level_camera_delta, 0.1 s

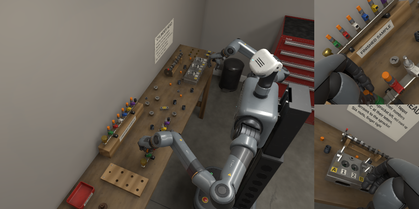R 412 1034 1433, -1 100 -1, -71 0 70, 36, tips 17 21 123, 26 73 125, 6 73 124, -13 40 66. L -54 1084 739, 0 100 1, 82 1 -57, 5, tips 16 -35 123, 24 -55 124, 6 -58 124, -14 -42 57. Base. Camera 1194, 0 71 71, 100 0 0

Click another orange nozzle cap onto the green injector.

R500500500t500499500i500499500m500501500r500500500 L500501500500500500499t500501500i500499500m500499500r500501500 B500500500
